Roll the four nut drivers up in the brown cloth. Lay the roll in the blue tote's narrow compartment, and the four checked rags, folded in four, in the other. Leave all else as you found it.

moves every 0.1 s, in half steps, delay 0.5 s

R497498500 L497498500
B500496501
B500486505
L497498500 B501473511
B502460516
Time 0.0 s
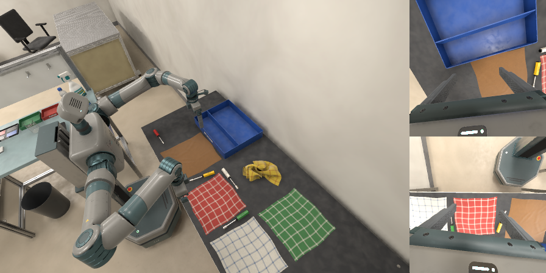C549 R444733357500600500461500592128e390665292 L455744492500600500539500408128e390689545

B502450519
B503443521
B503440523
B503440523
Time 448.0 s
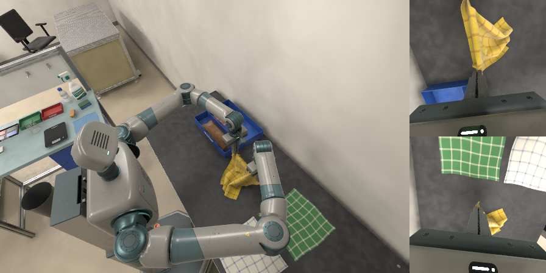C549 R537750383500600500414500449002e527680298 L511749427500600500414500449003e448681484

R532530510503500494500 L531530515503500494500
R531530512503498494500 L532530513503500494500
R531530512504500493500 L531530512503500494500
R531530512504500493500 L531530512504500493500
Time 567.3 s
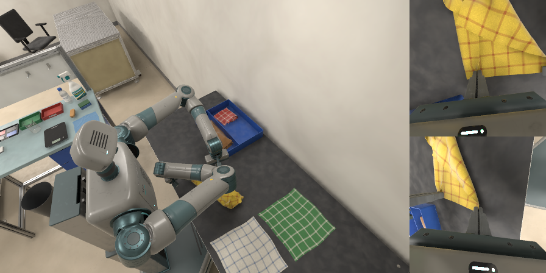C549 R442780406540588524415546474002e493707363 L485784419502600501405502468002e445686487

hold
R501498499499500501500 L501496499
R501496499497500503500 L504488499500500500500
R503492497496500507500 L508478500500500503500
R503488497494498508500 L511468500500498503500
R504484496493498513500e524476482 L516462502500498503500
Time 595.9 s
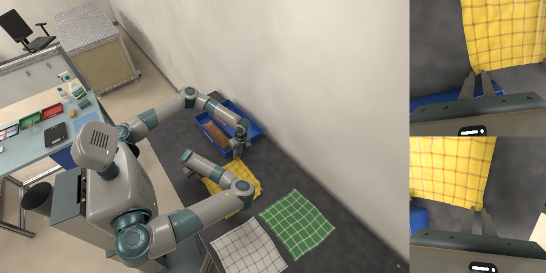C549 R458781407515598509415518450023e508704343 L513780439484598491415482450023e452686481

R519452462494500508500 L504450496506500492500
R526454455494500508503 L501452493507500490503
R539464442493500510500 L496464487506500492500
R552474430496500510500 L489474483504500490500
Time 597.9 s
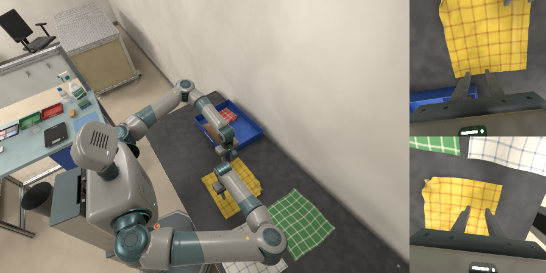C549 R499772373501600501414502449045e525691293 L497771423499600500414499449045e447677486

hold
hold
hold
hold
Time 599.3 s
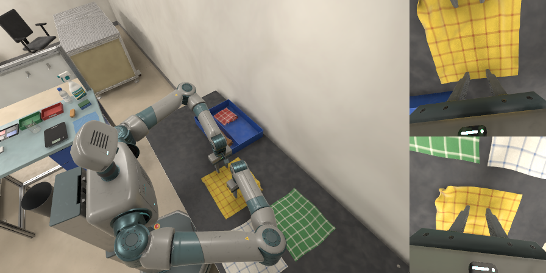C549 R511778377500600500414500449050e525694294 L489778417500600500414500449050e448682485

L499506499
R499500499
hold
hold
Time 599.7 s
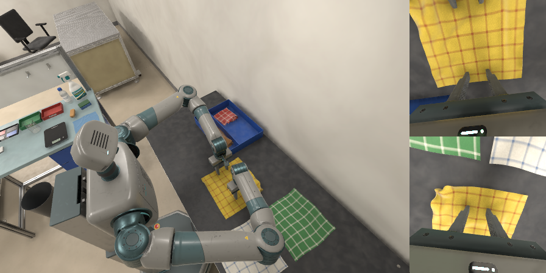C549 R512783377500600500414500449050e524696295 L489783417500600500414500449050e448685484

R499500499
R499502499 L499502499
R499504499 L499504499
L499506499
L499506499
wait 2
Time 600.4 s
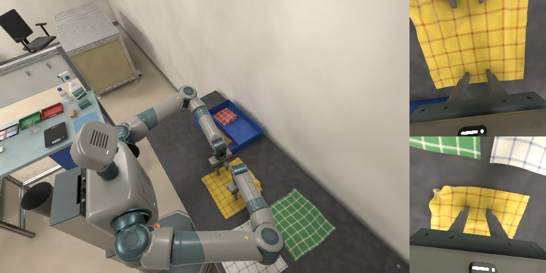C549 R512784377500600500414500449050e524697295 L489784417500600500414500449050e448686484

L497504500
hold
hold
R499504499500500500495 L499502499500500500495
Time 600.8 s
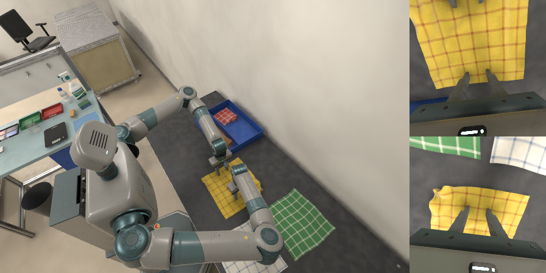C549 R512784377500600500414500449050e524697295 L489785417500600500414500449050e448686484

hold
hold
L499504499
R499502499500500500494 L499504499500500500494
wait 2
R499504499
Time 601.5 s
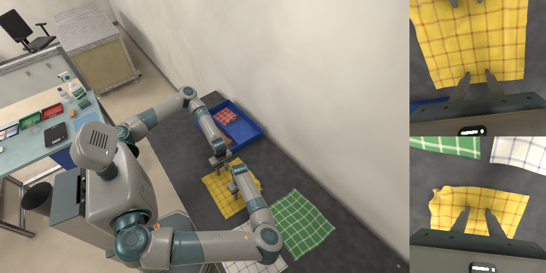C549 R511784377500600500414500449046e524697295 L489784417500600500414500449045e448686484

R499504499500500500495 L497502500499500499495
hold
L497504500
hold
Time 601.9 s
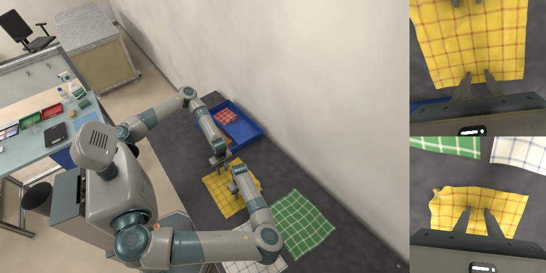C549 R511784377500600500414500449040e524697295 L489785417500600500414500449040e448686484

R499502499500500500494 L499504499500500500494
hold
R499504499
hold
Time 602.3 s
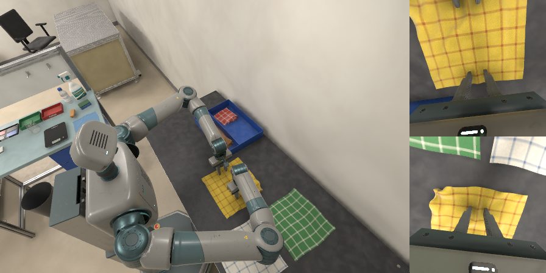C549 R511784377500600500414500449036e524697295 L489784417500600500414500449035e447686484

R499504499500500500495 L499504501500500500495
hold
hold
hold
R499502499500500500494 L497504500501500499494
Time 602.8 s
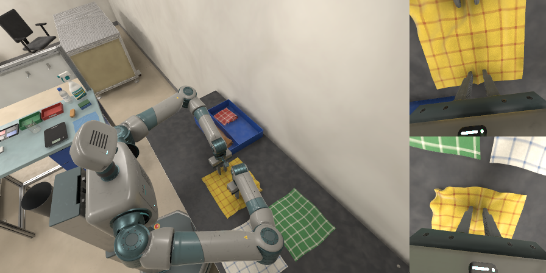C549 R511784377500600500414500449030e524697295 L489784417500600500414500449030e448686484

hold
R499504499
hold
R499504499500500500495 L499504499500500500495
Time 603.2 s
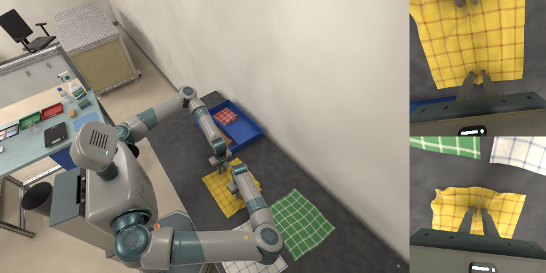C549 R511784377500600500414500449020e524697296 L489784417500600500414500449019e448686484

hold
hold
hold
R499502499500500500495 L500504500500500500495
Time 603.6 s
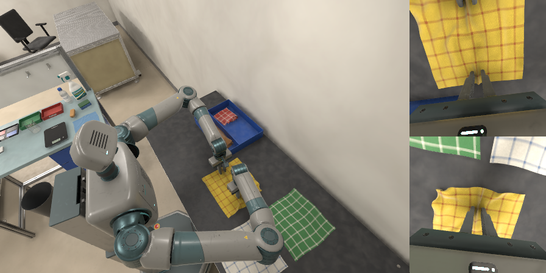C549 R511784377500600500414500449015e524697295 L489784417500600500414501449015e448686484

hold
R499504499500500500497
hold
R499504499500500500497 L499504499500500500497
hold
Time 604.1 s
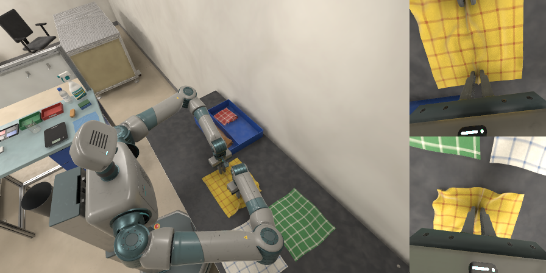C549 R511784377500600500414500449011e524697295 L489785417500600500414500449010e448686484

R499504499500500500505 L497504500
hold
R499504499500500500495 L497504500500500500495
hold
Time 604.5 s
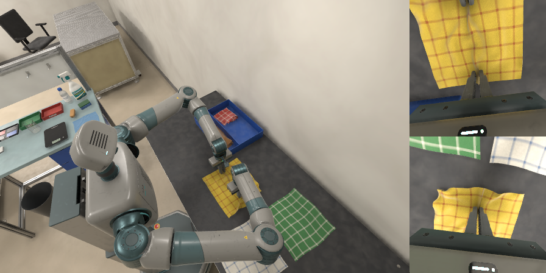C549 R511784377500600500414500449002e524697295 L489785417500600500414500449005e448686484

hold
R499502499
hold
R499504499
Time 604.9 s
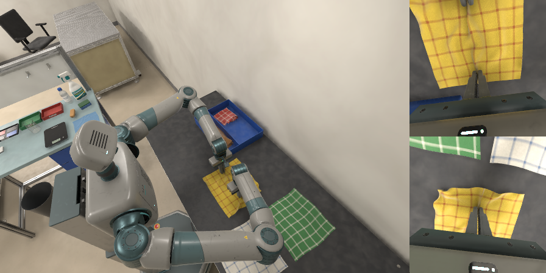C549 R512784377500600500414500449004e524697295 L489785417500600500414500449002e448686484

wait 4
R499498499 L497500500
R500494497 L497494500
R500484497 L497484500
R499474496 L497474500
R497468497 L496468499
R496466496 L496466499
R497458497 L494460497
R497450497 L496452499
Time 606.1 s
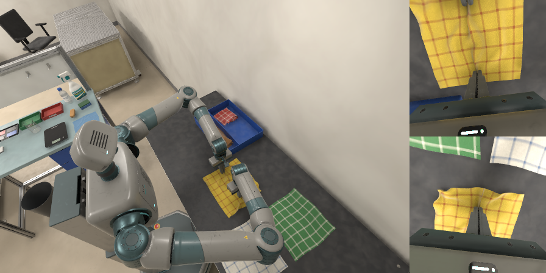C549 R512784377500600500414500449002e524697295 L489784417500600500414500449002e448686484

R496444496 L494444497
R493440496 L494438497
R493436496 L492436494
R490436496 L492436494
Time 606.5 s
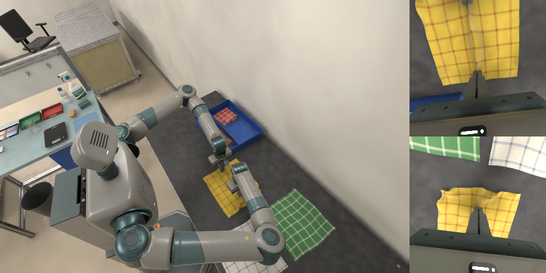C549 R511779376500600500414500449002e525693294 L489779417500600500414500449002e447683485

R490440493e501480501 L490440493e499462501
R489444494e504464499 L490444493e500462503
R486448491 L487448493
R486450491 L483450491
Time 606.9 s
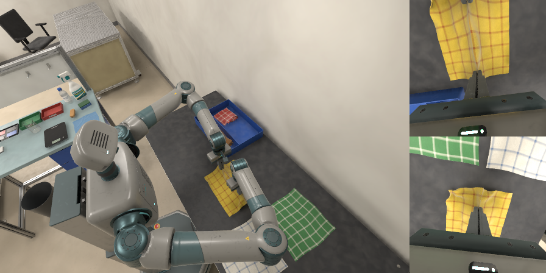C549 R511770376500600500414500449002e526688293 L488770417500600500414500449002e446677487

R480452488 L480452488
R478456486 L478456486
R472466483 L472466483
R469476483 L468478481
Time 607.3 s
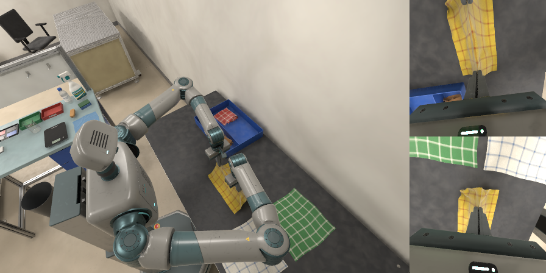C549 R510760375500600500414500449002e527682293 L487760416500600500414500449002e446670487

R468486481 L466488480
R468492481 L468492481
R466494480 L468494481
R468496481 L468494481
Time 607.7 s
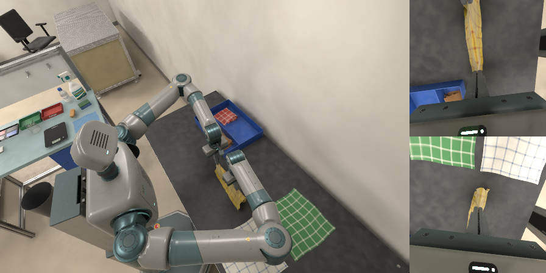C549 R506752373500600500414500449002e527677291 L483752414500600500414500449002e445666487

R470496484 L472496483
R478498488 L479498487
L487500493
R493500496
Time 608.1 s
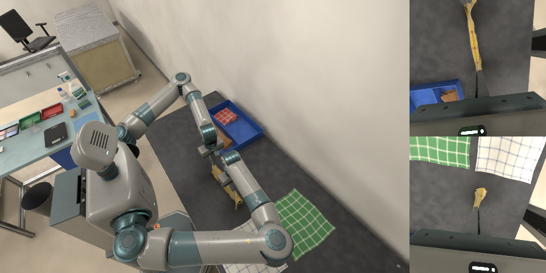C549 R501749370500600500414500449002e527676289 L478750411500600500414500449002e445665487

hold
hold
hold
hold
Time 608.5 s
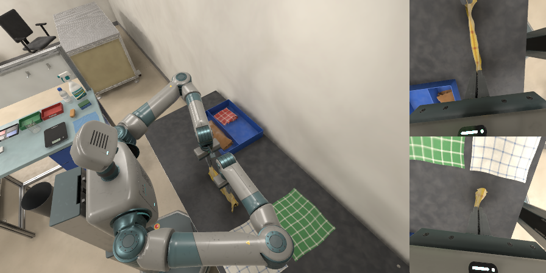C549 R497749368500600500414500449002e527677289 L474749408500600500414500449002e446665486

hold
hold
hold
hold
